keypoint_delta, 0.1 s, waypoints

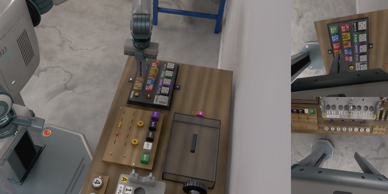R -301 768 416, 0 100 0, -32 0 -95, 128. L -14 1043 985, -1 100 0, 98 1 -21, 4. Camera 1085, 0 77 64, 100 0 0

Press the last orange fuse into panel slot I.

R500500500500500500500500500 L500504503496501500505501498
